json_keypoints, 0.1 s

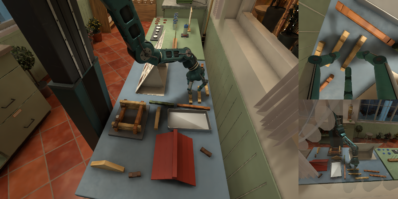R 438 233 61, 9 0 -100, -100 -2 -9, 49, tips 0 -33 153, 28 16 153, -28 16 153. Base. Camera 302 -478 666, -14 69 -71, 98 17 -3
{"arm": {"points": [427.4, 233.4, 180.3, 471.9, 233.7, 63.7, 403.4, 232.5, 57.9], "thumb": [0.0, -32.9, 152.5], "index": [28.2, 16.3, 152.9], "middle": [-28.2, 16.3, 152.8]}, "base": [0.0, 0.0, 0.000]}

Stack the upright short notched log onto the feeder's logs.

{"arm": {"points": [419.8, 233.0, 176.3, 450.1, 233.6, 56.6, 392.1, 232.2, 56.0], "thumb": [0.0, -27.5, 150.5], "index": [20.4, 11.9, 149.9], "middle": [-20.8, 11.9, 149.8]}, "base": [-0.2, 0.0, 0.000]}
